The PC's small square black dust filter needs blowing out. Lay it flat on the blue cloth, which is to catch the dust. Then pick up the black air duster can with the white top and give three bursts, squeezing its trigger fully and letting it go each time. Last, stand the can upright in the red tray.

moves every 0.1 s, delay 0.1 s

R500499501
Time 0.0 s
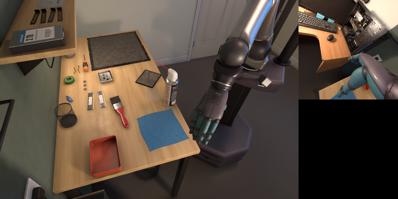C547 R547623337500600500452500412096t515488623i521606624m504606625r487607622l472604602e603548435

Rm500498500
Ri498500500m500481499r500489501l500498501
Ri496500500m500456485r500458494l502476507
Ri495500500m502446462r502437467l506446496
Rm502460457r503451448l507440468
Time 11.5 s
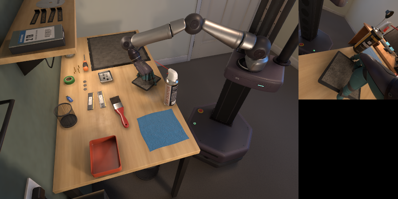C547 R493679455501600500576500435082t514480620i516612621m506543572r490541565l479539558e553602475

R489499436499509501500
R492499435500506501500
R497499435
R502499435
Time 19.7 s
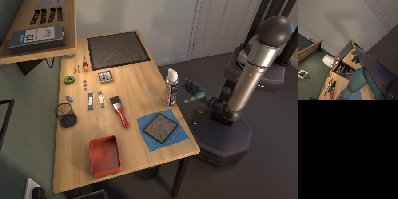C547 R542658416400503506506502600096t514476618i524633608m504611625r487611620l471607601e603574397

R503495518516484507500
R502495519516485507500
R501494519516485507500
R499493521515485507500
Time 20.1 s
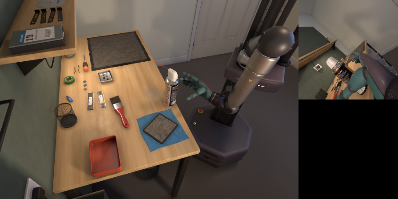C547 R542656422401495486488481597096t514476618i524633608m504611625r487611620l471607601e604581391

R497492522514486506500
R493492522511488505500
R490492518508492503500
R490494512505496502500
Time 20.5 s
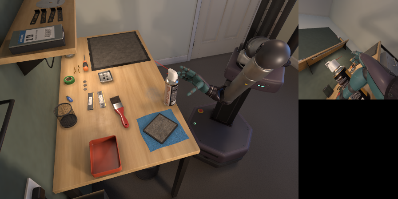C547 R540653428405492470474466591096t514476618i524633608m504611625r487611620l471607601e603589387

hold
R498499503
hold
hold
hold
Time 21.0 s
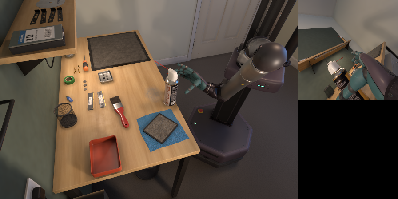C547 R539652429405492469474464590096t514476618i524633608m504611625r487611620l471607601e602590387

hold
R500500501
R499500501
hold
hold
R500500501
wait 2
R496500502499496500500e494502502
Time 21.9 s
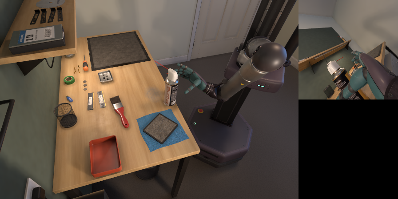C547 R539653429405492469474464590096t514476618i524633608m504611625r487611620l471607601e602590387

R492500502499493500500
R488500503500489500500
R485500501500486500500
R483500500500485500500
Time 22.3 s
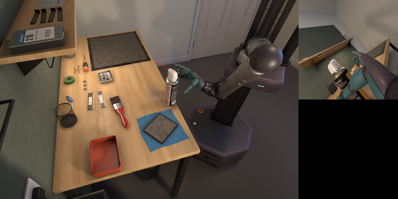C547 R535653429409492458464464586096t514476618i524633608m504611625r487611620l471607601e599593388

R481499498500484500500
R481499496500484500500
R480498493500484500500e488510501
R479497488500486500500e491505502
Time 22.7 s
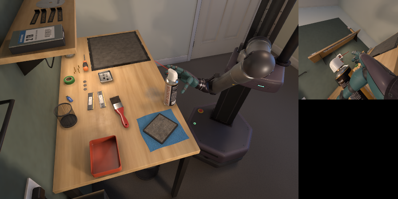C547 R528652427419492441447464577096t514476618i524633608m504611625r487611620l471607601e595599387

R478496485500488500500e494501502
R481495484500491500500e499498501
R486495486
R490494488500497500500
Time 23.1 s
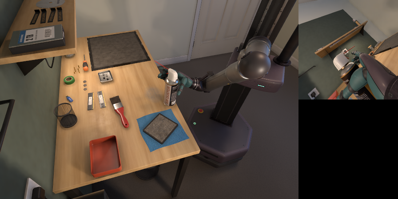C547 R522651421427492432438464570096t514476618i524633608m504611625r487611620l471607601e593598388

R492494490
R495495494
hold
hold
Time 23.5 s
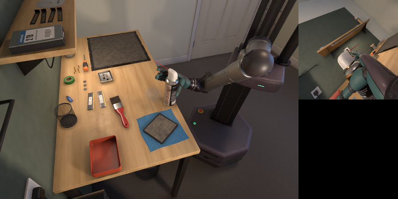C547 R520649418428492431438464569096t514476618i524633608m504611625r487611620l471607601e595597388

R500500501
hold
Rt500503502m500491501r501493501l501496502
Rt501512505m500481502r500486503l501488506
Rm499482502r499482504l498485507
Rt501507503m498487502r497481502l496484506
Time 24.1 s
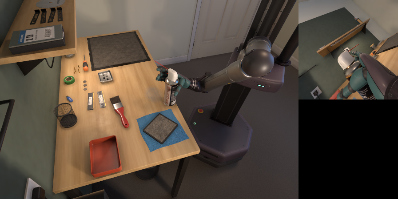C547 R520650418428492431438464570096t514485622i524633608m504595626r487598623l471596606e595597388

Rt500498499m500482498r497481501l497483505
Rt500497499m501482498r499482499l499483503
Rt500502501m501483497r501482498l501484502
Rm501483495r502483497l503484500
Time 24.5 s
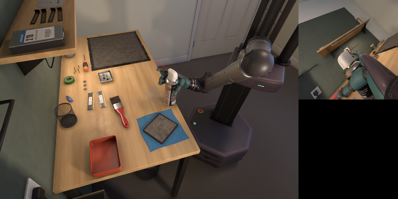C547 R520650418428492431438464570096t515484622i524633608m504574625r485573623l468574612e595597388

Rt501505502m501484494r502483495l505485499
Rt501504501m501484493r502484494l506486498
Rt501504501m500485492r502485493l506486496
Rt500503501m500486491r502486492l505486496
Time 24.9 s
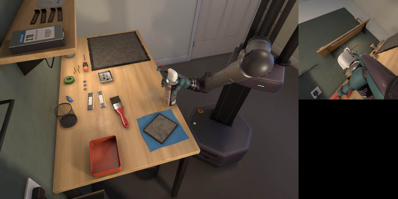C547 R520650418428492431438464570089t516489623i524633608m505554617r487552616l474557610e595597388

Rt498502500m501487490r502486491l505486495
Rm501488490r502487490l506487494
R501498500t497507501r501487490l506487494
R501492497r501488490l506488493
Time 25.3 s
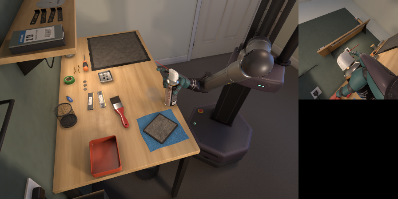C547 R519649418428492431438464569086t518489623i524633608m505548614r490544612l475549607e595597388

R502484492t494506502l507488493
R504478478499501499500
R506478464498502498500e533461503
R508482450495503497500e539459504
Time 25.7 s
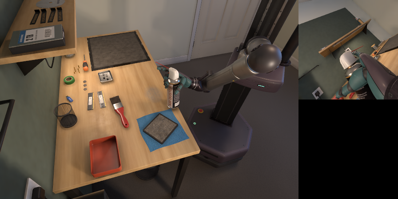C547 R520644411427492432438465570092t518483621i524633608m505548613r489543611l472545606e602588388

R510488441492505495500e539463506
R511494437490506493500e537469506
R511497436489507492500e531476506
R511499436489507492500e524483505
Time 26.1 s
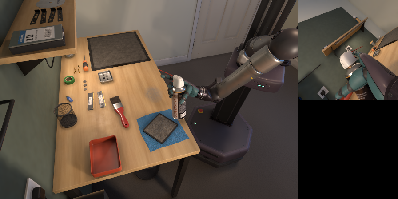C547 R524641390422489438441477578093t518482621i524633608m505548613r489543611l472545606e615577390

R511500436489508492500e518490503
R511501436489508492500e512496500
R511501436488507492500e508502497
R510502436488507492500e504507494
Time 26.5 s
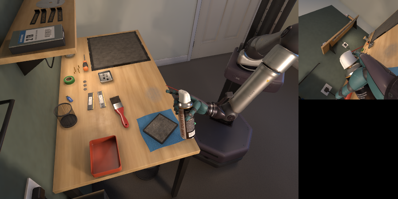C547 R527641367416489448448494585093t518482621i524633608m505548613r489543611l472545606e620574390

R510502436488507492500e501512492
R510503436489507492500e498517489
R510503437489507492500e496522487
R510504437488507492500e493529484
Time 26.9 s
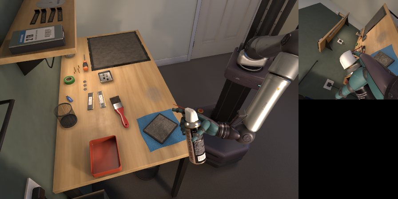C547 R531643345410490457456510589093t518482621i524633608m505548613r489543611l472545606e620580386

R510504437488507492500
R509505439489506493500
R509505443492505494500
R507505454494503497500
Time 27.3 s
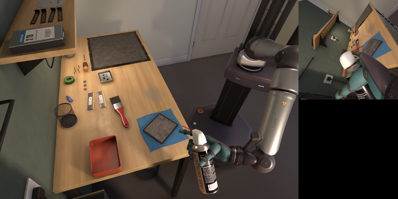C547 R534645323406493466466525591093t518482621i524633608m505548613r489543611l472545606e618593380

R506503466497501498500
R503501481
hold
hold
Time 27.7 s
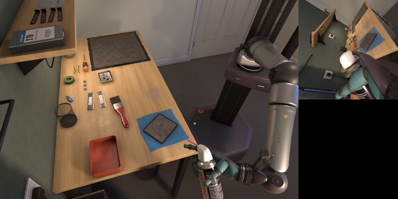C547 R536647314406493468467527590093t518482621i524633608m505548613r489543611l472545606e618603377

hold
R499498502499500500500
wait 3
R500498501
R500498501501500500500
R499497500504499501500
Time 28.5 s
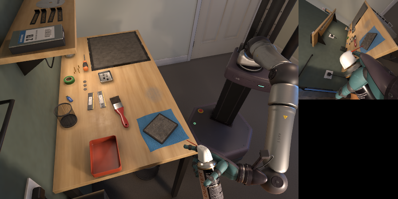C547 R536646314406493468467527590093t518482621i524633608m505548613r489543611l472545606e618603377

R498497500506498502500
R498496500507498503500
R498497501506498503500
hold
